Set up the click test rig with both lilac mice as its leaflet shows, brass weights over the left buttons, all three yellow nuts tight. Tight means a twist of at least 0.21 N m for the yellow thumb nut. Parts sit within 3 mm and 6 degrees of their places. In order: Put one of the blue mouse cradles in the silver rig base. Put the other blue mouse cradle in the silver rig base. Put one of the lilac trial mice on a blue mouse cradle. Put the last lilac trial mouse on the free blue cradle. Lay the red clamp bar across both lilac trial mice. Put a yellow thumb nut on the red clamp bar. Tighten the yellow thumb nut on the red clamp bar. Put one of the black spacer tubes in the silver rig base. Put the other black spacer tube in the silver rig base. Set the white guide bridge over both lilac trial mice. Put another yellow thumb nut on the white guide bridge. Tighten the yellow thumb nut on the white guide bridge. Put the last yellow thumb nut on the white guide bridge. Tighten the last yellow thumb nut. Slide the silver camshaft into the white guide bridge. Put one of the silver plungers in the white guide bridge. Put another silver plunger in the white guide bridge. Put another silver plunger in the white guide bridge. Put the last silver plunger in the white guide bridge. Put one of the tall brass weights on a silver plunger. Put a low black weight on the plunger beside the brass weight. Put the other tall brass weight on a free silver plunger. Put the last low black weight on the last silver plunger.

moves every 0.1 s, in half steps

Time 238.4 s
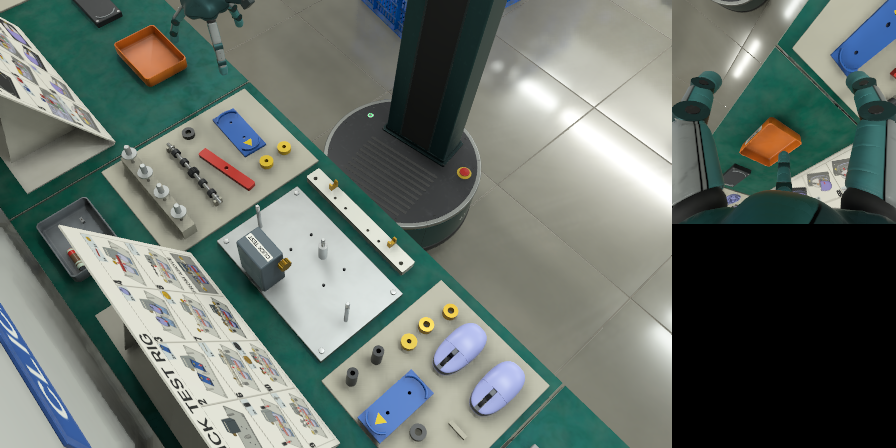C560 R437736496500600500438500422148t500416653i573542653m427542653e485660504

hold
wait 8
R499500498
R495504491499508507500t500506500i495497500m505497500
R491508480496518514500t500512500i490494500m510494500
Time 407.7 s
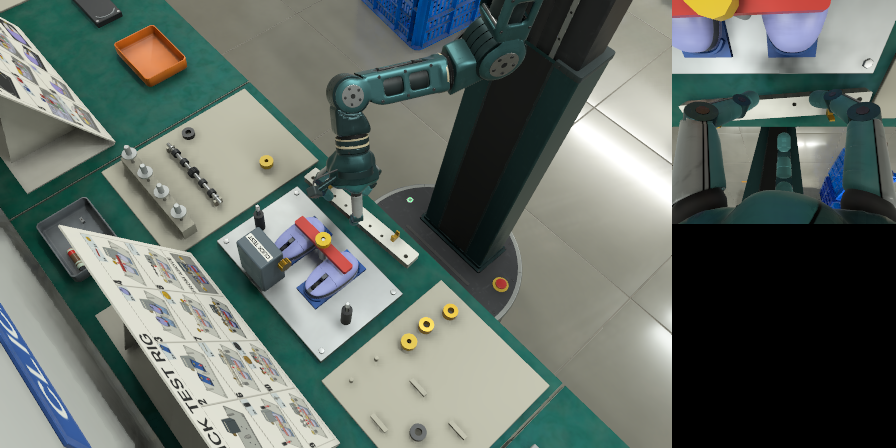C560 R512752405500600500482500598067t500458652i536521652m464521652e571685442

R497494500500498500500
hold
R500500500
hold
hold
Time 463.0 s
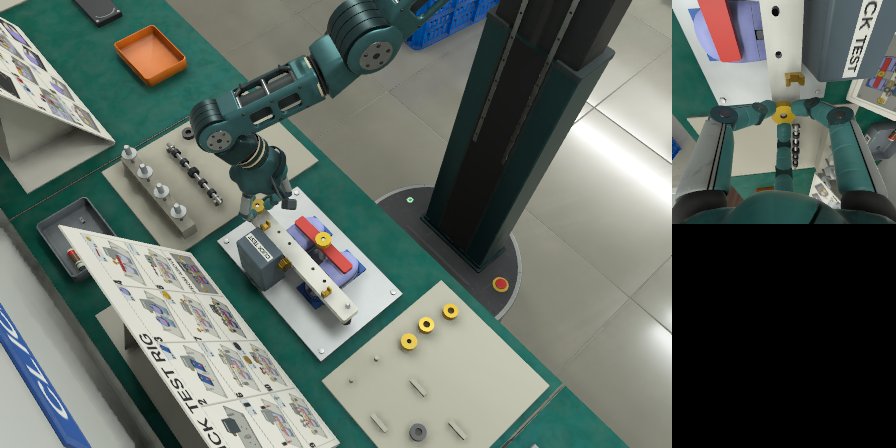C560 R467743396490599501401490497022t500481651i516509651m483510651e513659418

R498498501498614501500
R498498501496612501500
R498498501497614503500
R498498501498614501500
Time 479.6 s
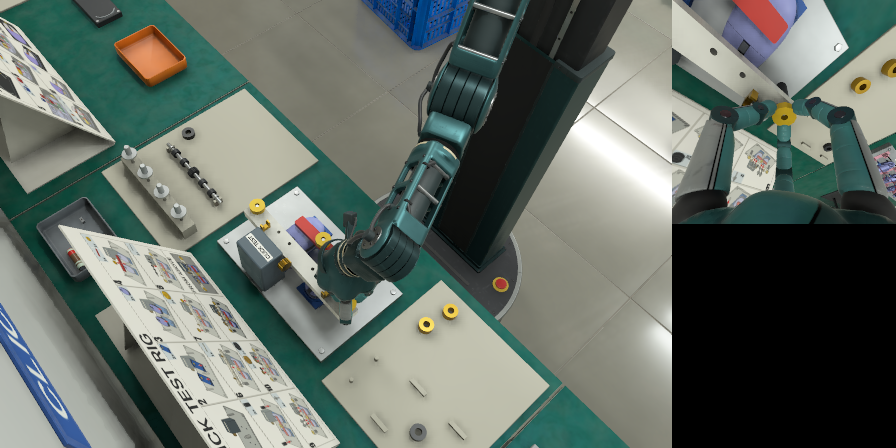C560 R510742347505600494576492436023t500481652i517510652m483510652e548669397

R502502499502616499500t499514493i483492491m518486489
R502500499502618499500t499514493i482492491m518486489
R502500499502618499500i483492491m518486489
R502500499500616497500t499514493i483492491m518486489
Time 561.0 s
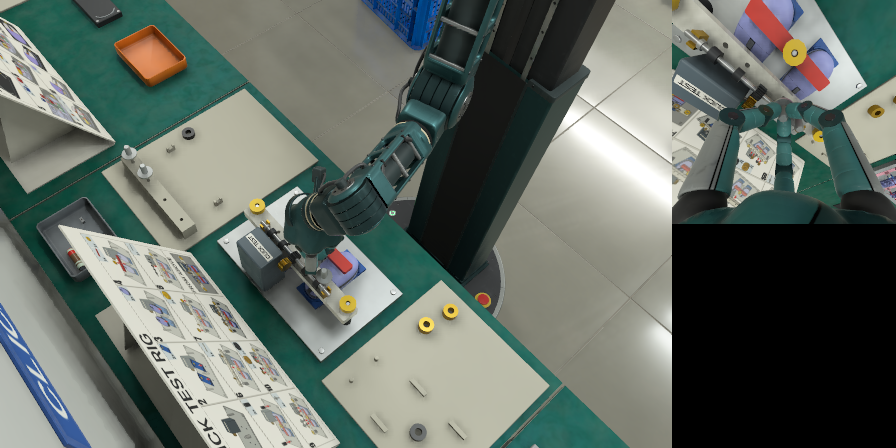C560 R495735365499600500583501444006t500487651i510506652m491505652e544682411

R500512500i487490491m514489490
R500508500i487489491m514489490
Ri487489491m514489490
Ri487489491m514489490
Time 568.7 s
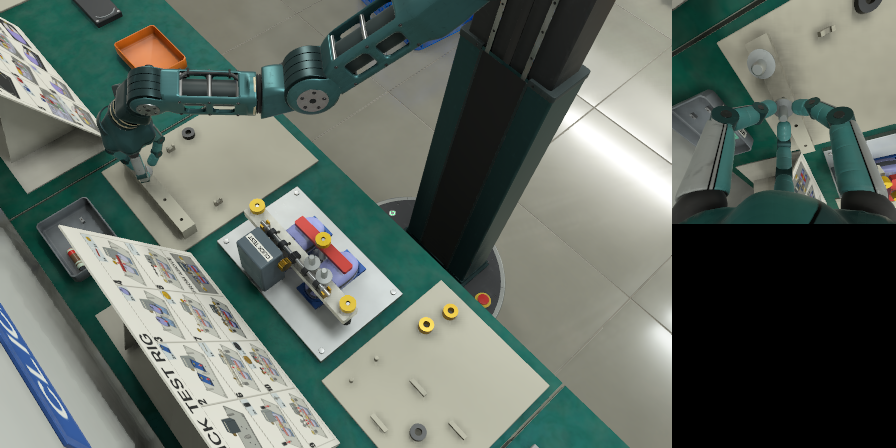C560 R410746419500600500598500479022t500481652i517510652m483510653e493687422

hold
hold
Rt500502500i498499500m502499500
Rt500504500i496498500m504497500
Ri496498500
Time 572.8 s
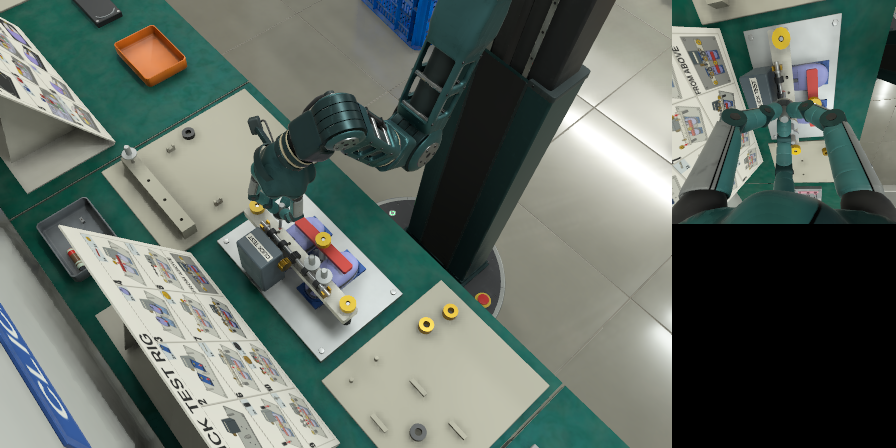C560 R483719379492600502600508505006t500489652i510506652m490506652e536711411

R530544483502498499500
R510540494
R502524499
R500510500
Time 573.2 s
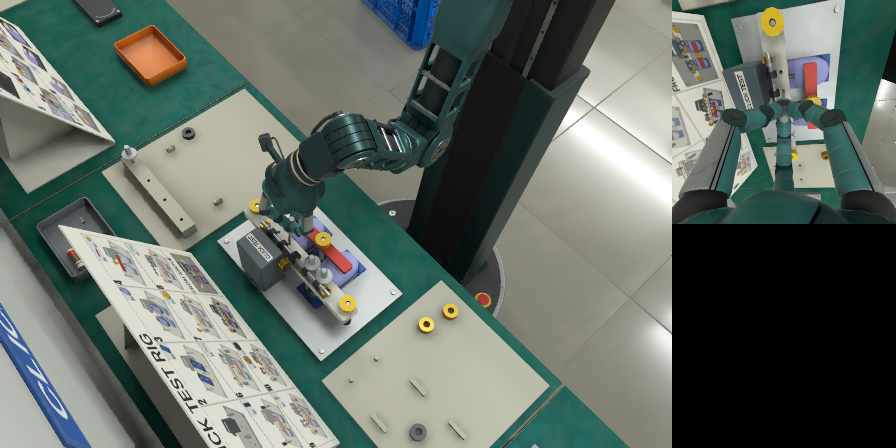C560 R485727378493600502600507505006t500489652i510506652m490506652e542712414

R500504500
hold
hold
hold
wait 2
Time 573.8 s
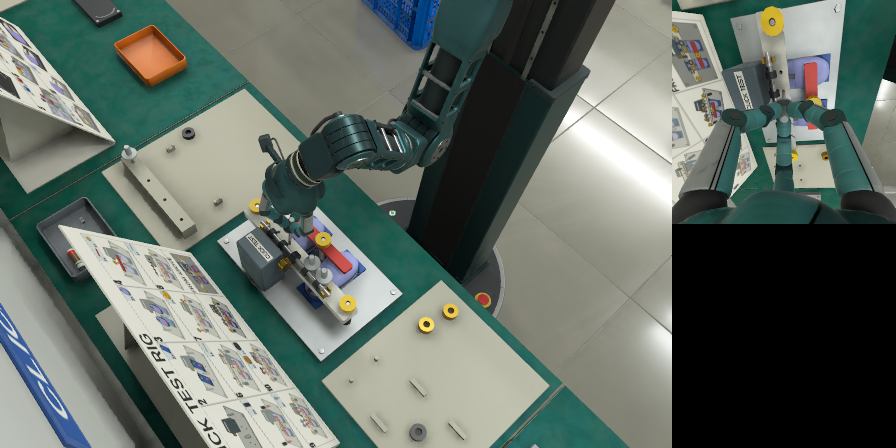C560 R485727378493600502600507505006t500489652i510506652m490506652e542712415

R500502500
R500504500498500501500
R500506500
R498506501
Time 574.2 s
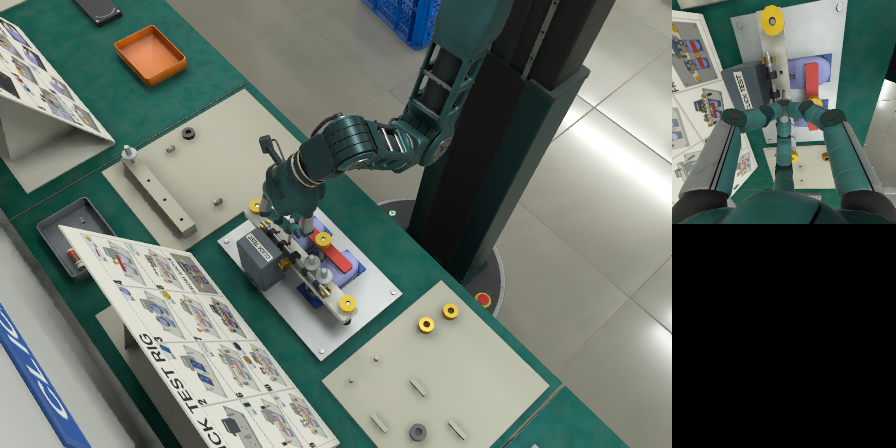C560 R485728378492600502600508506006t500489652i510506652m490506652e543713415

R497506500
R499506498
R497506500
R497506500
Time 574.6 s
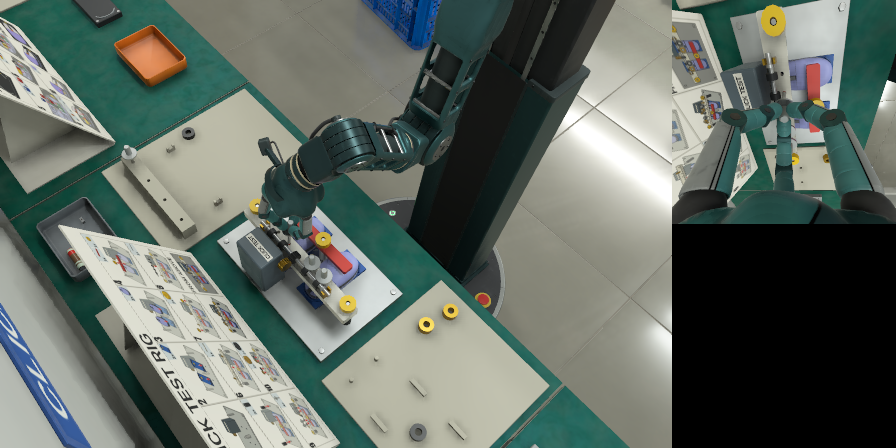C560 R484729378492600502600508505006t500489652i510506652m490506652e543713416

R498506501
R498506501
R497506500502500499500
R497506500500500497500
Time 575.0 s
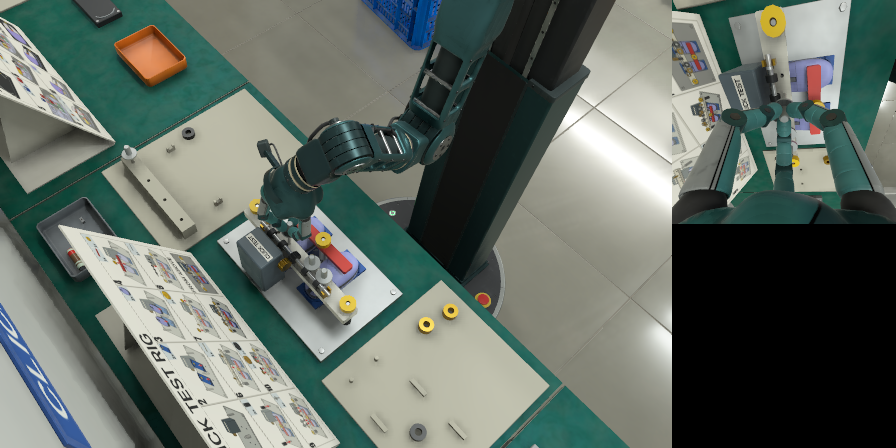C560 R484731378493600502600507505006t500489652i510506652m490506652e543713416

hold
hold
hold
R497504500500500494500m516492490
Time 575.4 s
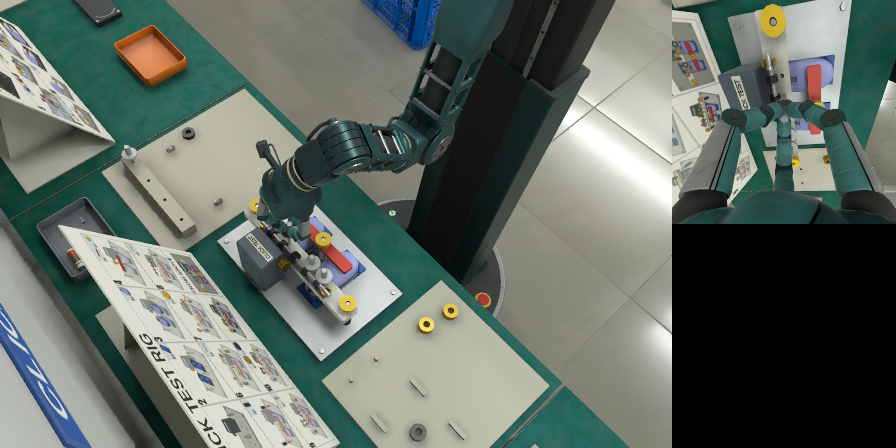C560 R484731378494600502600506505006t500489652i510506652m490506652e543713416

R496510501499500490500
R496514501499500490500
R497518500499500493500
R497518500
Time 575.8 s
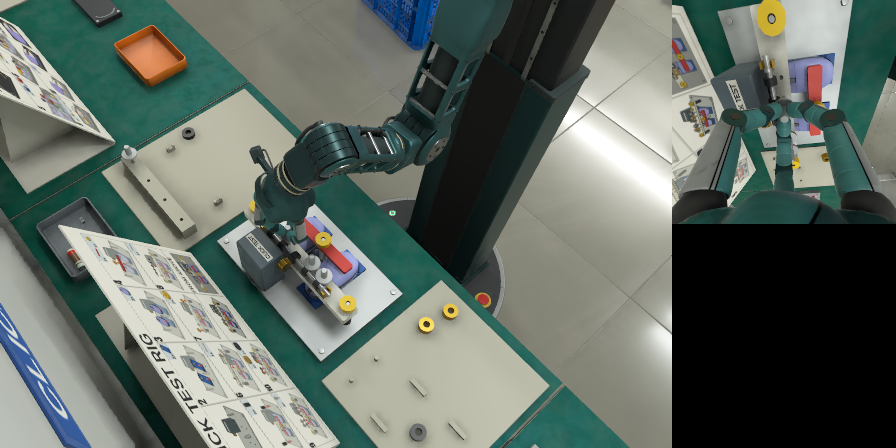C560 R483734378501600501600499505006t500489652i510506652m490506652e541712416

R500516500
R501512502
R500508500
hold
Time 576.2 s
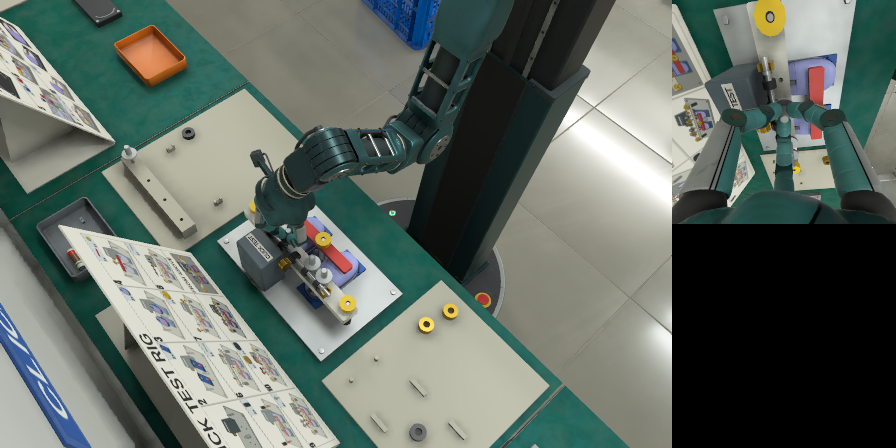C560 R483737378500600501600499505006t500489652i510506652m490506652e542713417

hold
hold
Rm516492490
Rm516492490
Rt500510495i486492492m514493492
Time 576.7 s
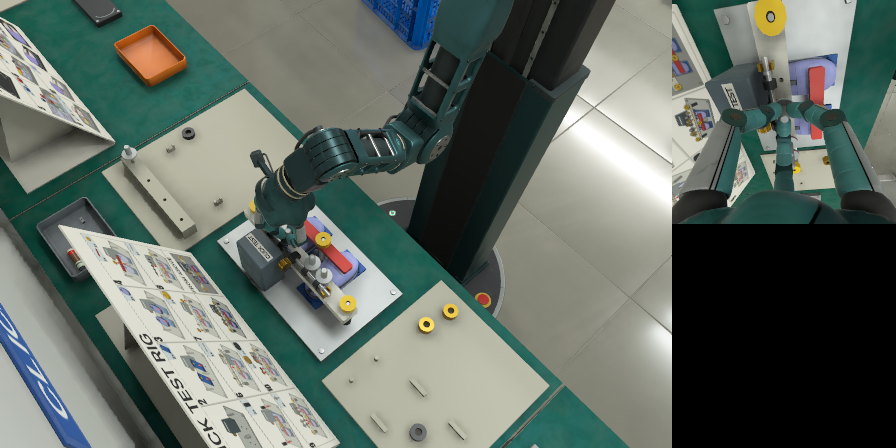C560 R483737378500600501600500505006t500489652i510506652m490506652e542713417

Rt500504498i494497497m506497497
Rt500499500i501500500m499500500
Rt500499500
Rt500499500i501501500m499501500
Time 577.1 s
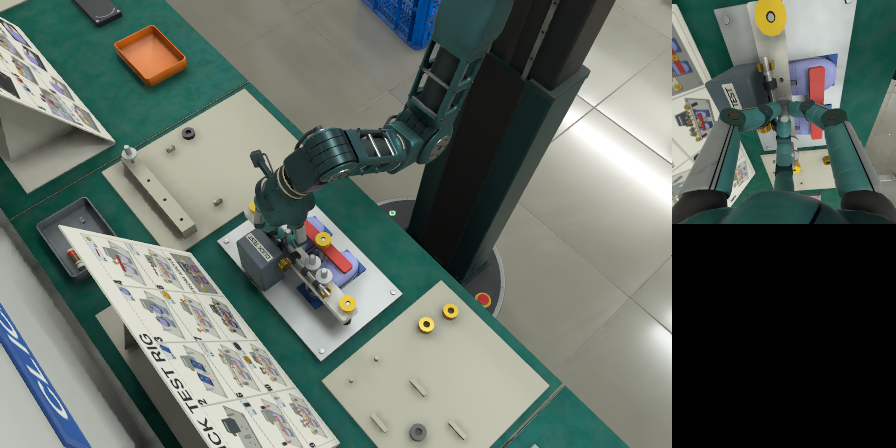C560 R483737378500600501600500505010t500487652i512507652m489506652e542713417

Rt500498500i502501500m498501500
Rt500496500i504502500m496502500
Rt500495500i504502500m496503500
hold
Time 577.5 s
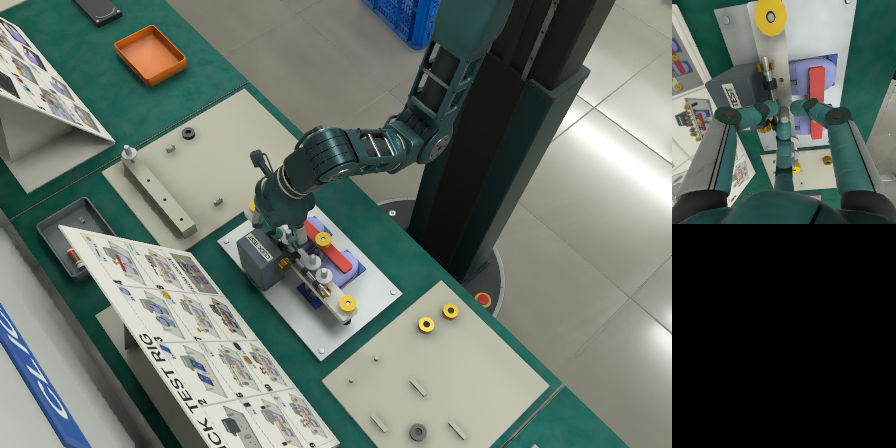C560 R483737378500600501600500505019t500482652i516509652m485509652e542713417

hold
Rm499501500
hold
R500498500
R500486500
R498468501
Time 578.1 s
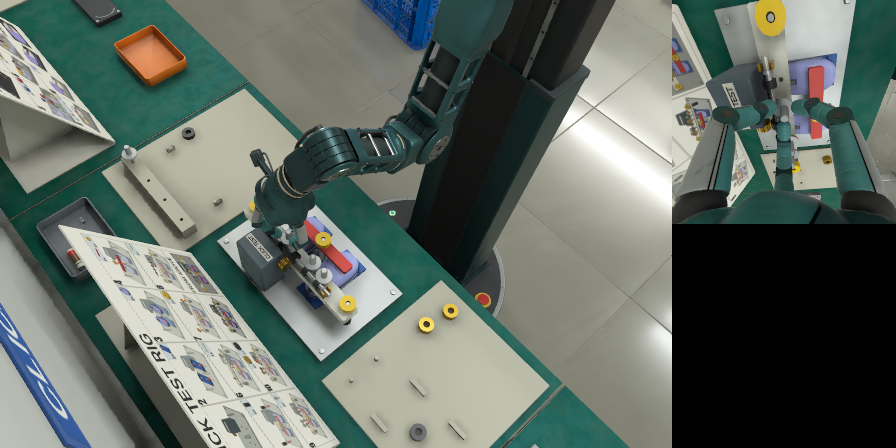C560 R483736378500600501600500505021t500481652i517510652m484509652e542713416

R482458513
R458460528500502500500
R433474541500506500500
R416494552502508499500
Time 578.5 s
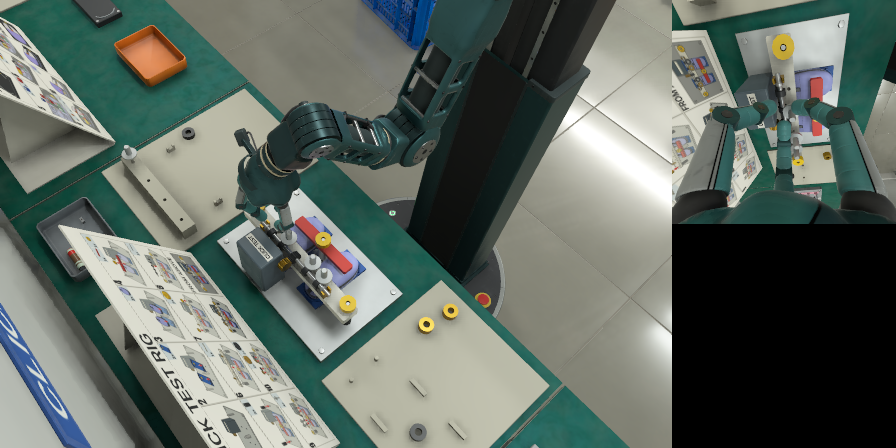C560 R475728383500600501600500503021t500481652i517510652m484510652e534711414

R410504558500508500500
R408508559498508501500
R410508558498508501500
R409508556501508502500
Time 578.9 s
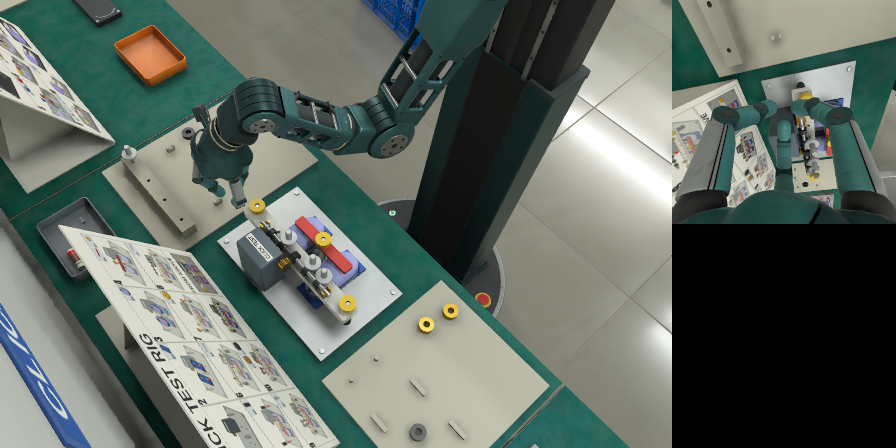C560 R455729396501600500600499497021t500481652i517510652m483510652e523707416

R407508557501510502500
R407508557500510503500
R409508556500510503500
R409510556500510503500
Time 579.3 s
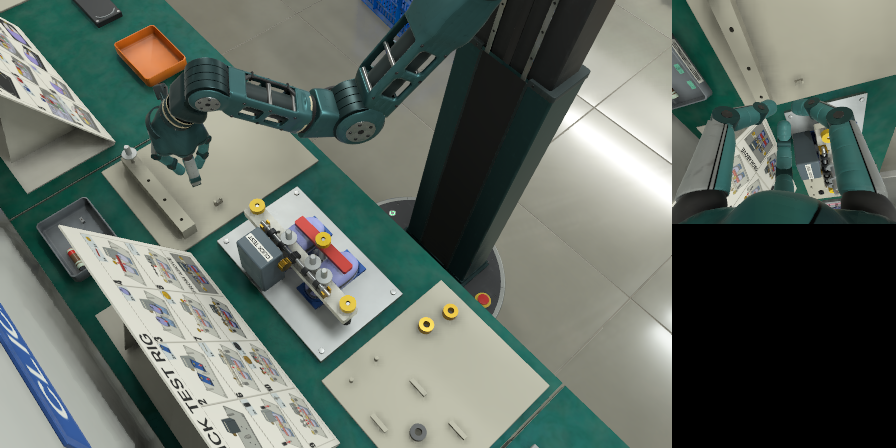C560 R435731409501600500599499490021t500481652i517510652m484510652e510701419

R409508556500510503500
R409508556500508503500
R410508555500508503500
R413508555500508503500
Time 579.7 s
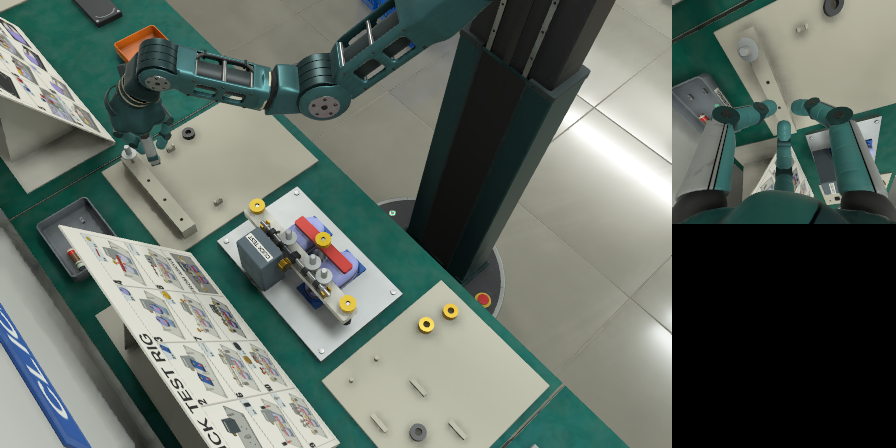C560 R415733421501600500599499483021t500481652i517510652m484510652e495690424

R424506546500506503500
R439506536500504503500
R461504522
R478502511
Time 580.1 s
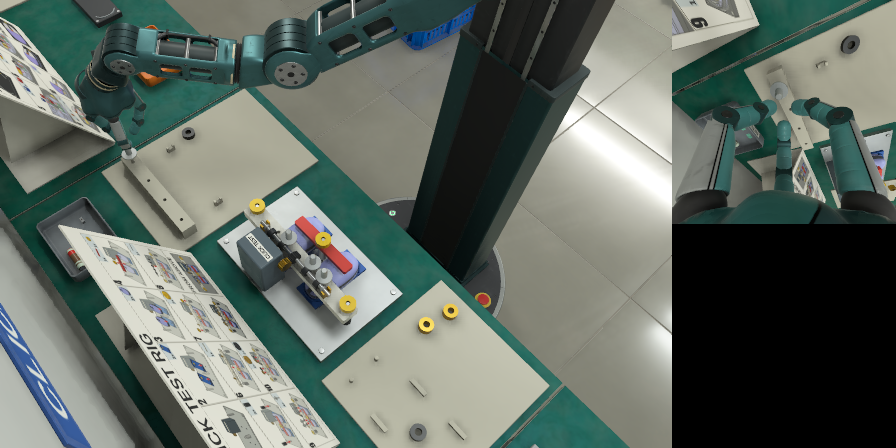C560 R401734430501600500598499480021t500481652i517510652m484510652e484677428

R490500503
R497500500501502502500
hold
hold
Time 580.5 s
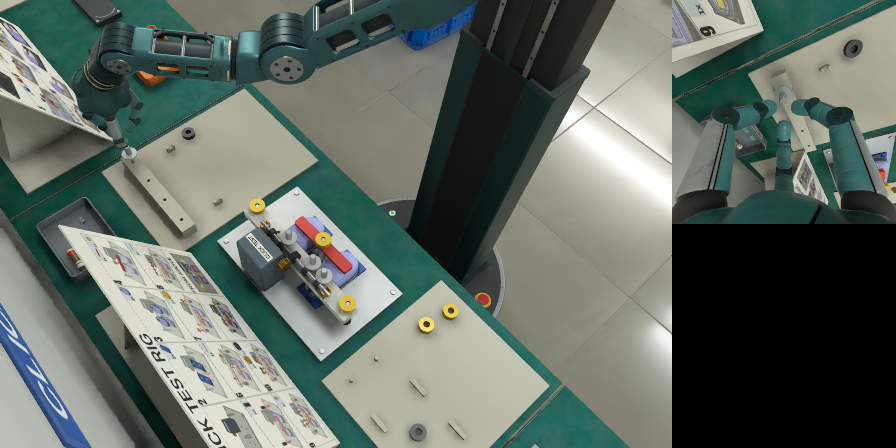C560 R400734431500600500598500479021t500481652i517510652m484510652e483675428

hold
hold
hold
R499514498
R499530498
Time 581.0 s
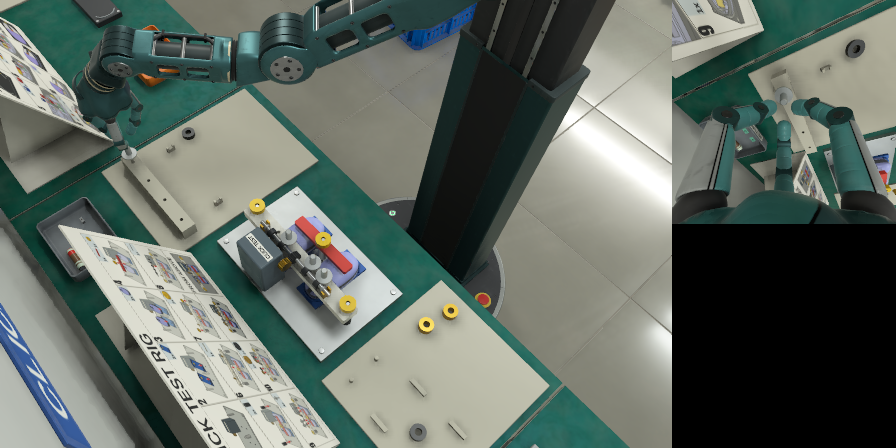C560 R400736431500600500598500479021t500481652i517510652m484510652e483675428

R499538498
R500540500
R500534500
R500524500
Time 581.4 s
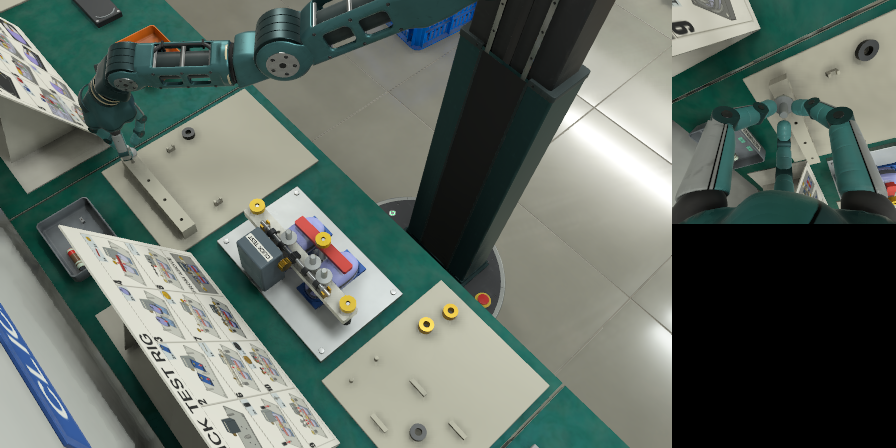C560 R400744430500600500598500479021t500481652i517510652m484510652e482673428

R500512500
R500506500
R500504500
hold
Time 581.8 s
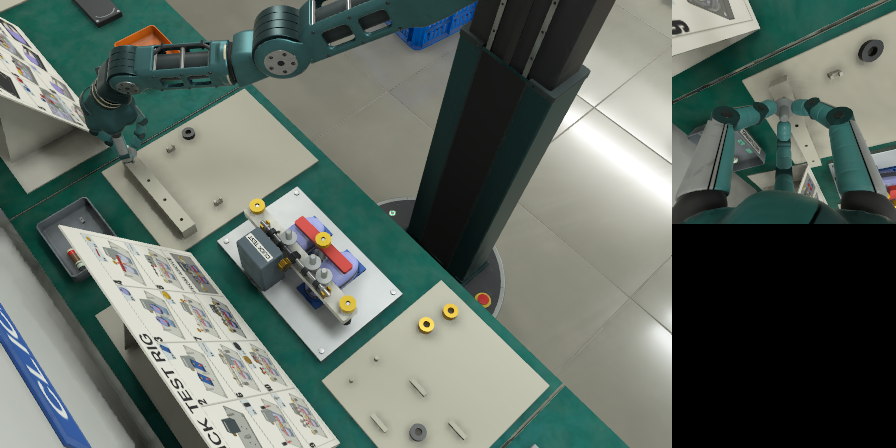C560 R400746430500600500598500479021t500481652i517510652m484510652e481672428

R500500500
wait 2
Rt500505500i496498500m504498500
hold
Rt500505500i496497500m504497500
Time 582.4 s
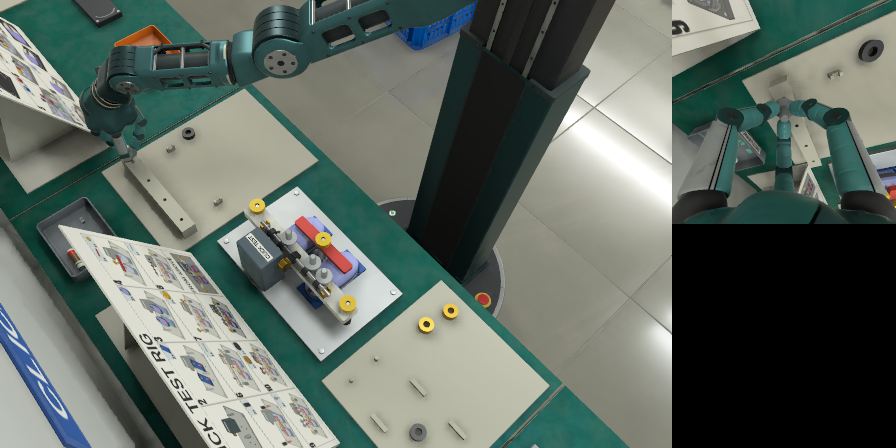C560 R400746430500600500598500479014t500485652i514508653m486508653e481672428

Rt500505500i495497500m505497500
Rt500505500
Rt500501500i499499500m501499500
Rt500504497i493496496m507496496
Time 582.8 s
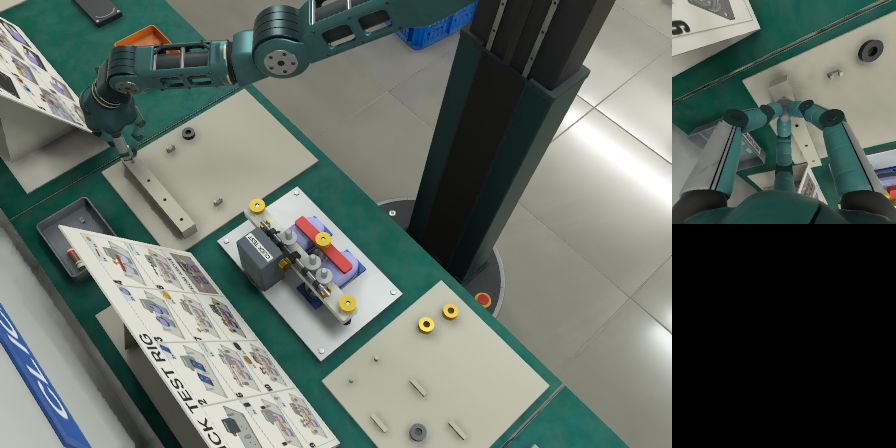C560 R400745431500600500598500479009t500488653i512507653m488507653e481672428

Rt500509495i487493492m513493492
Rt500513493i483490489m517490489
Ri484491490m516491490
R500498500
R500494500t500511494
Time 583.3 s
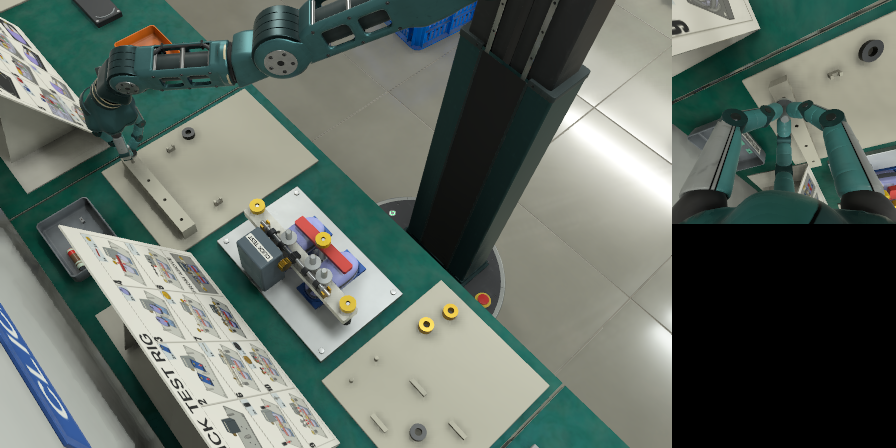C560 R400746431500600500598500479006t500489652i510506652m490506652e481672428

R500488500
R500482500
R500472500
R500464500
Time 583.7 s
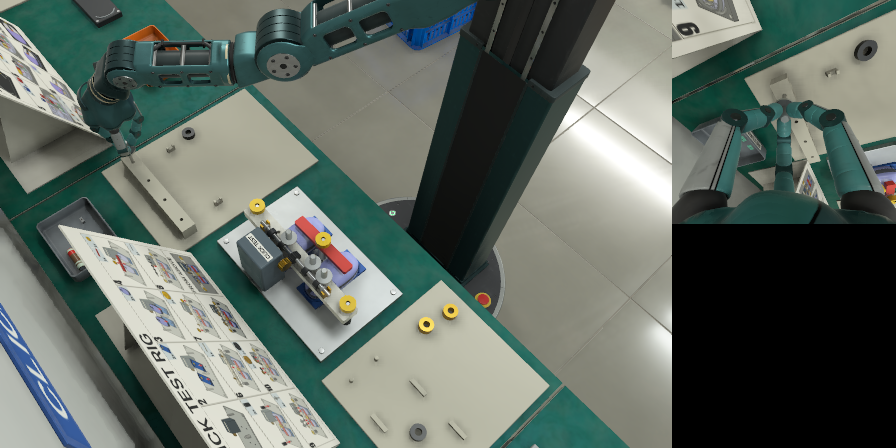C560 R400742431500600500598500479006t500489652i510506652m490506652e482674428

R502464499
R502470499
R500480500
hold
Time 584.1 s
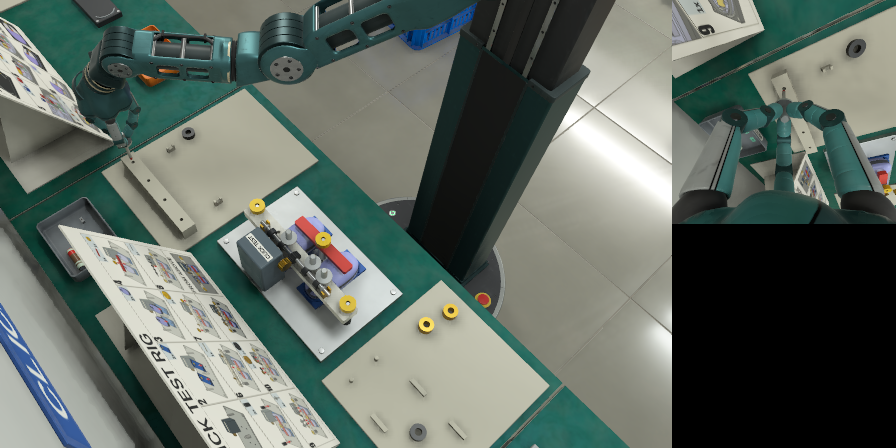C560 R400735430500600500598500479006t500489652i510506652m490506652e483675428

hold
hold
R500496500
R502484499e501486502
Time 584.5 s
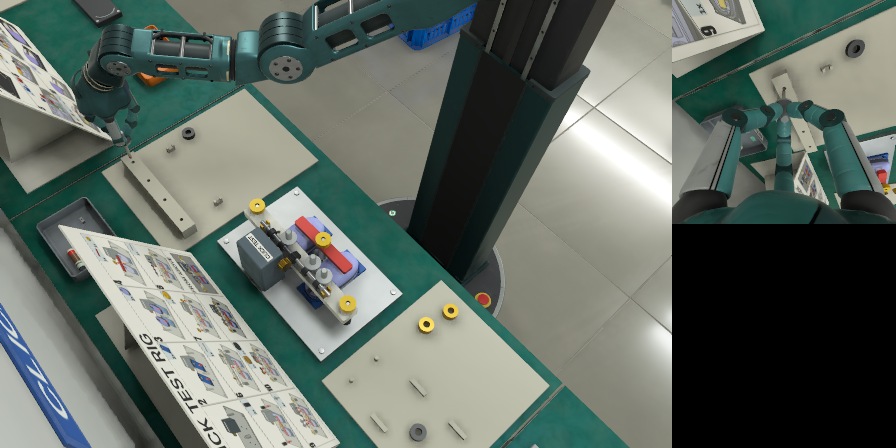C560 R400734431500600500598500479006t500489652i510506652m490506652e483675428

R502466499e501468502
R500452500e501458502
R501450502e501460502
R500454500e501460502
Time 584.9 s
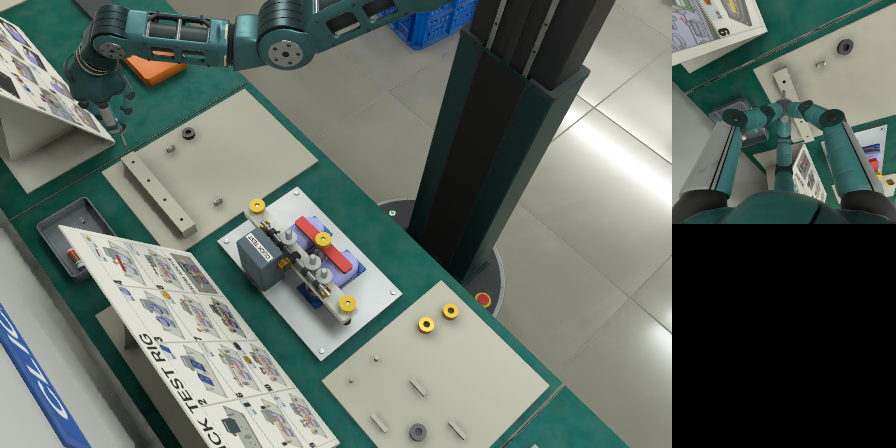C560 R400724431500600500598500479006t500489652i510506652m490506652e483667428

R500460500e500460500
R500462500e500460500
R500462500e500460500
R500472500e500460500
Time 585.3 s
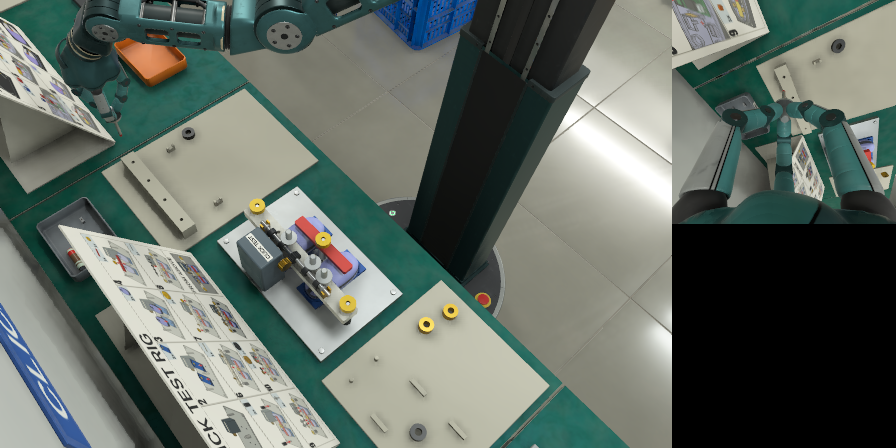C560 R400716431500600500598500479006t500489652i510506652m490506652e483658428

R500486500e500474500
hold
hold
hold
